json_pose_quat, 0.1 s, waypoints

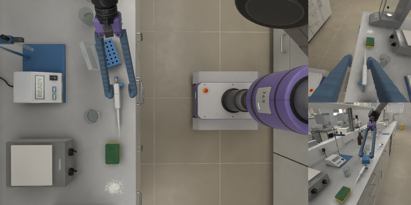R 783 -38 178, -3 69 -72, 100 4 0, 62. Camera 670 3 1028, -2 1 -100, -100 0 2
{"arm": {"position": [0.783, -0.038, 0.178], "rotation": [0.269, -0.644, -0.669, -0.255], "gripper": 0.062}}

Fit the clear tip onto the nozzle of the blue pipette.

{"done": true}
